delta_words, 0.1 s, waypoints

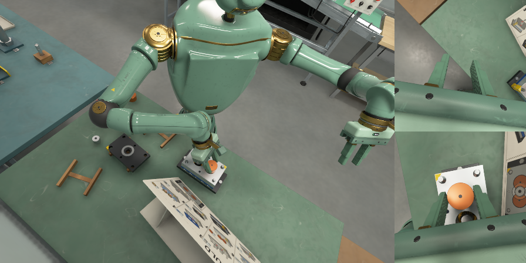R 155 688 308, 40 88 -24, -53 1 -85, 44. L 541 487 258, 1 89 -46, -100 0 -2, 37. Base. Camera 798, 12 83 55, 99 -14 0

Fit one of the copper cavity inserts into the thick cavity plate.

R down 10 close 10 L right 0 B500500501
